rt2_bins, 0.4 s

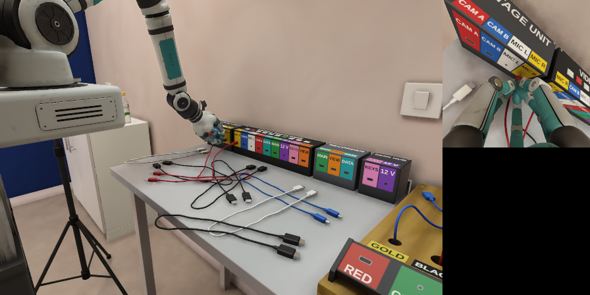R 659 198 65, 72 -1 -69, -23 -95 -22, 3, tips 0 -9 144, 8 -2 144, 3 8 144, -5 10 145, -11 -5 146. Base. Camera -31 -608 350, 62 72 -29, 75 -66 -3

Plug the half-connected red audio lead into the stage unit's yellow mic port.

0 137 128 127 128 128 128 255 128 121 132 136 125 135 133 136 135 123 135 135 120 125 135 128 128 128
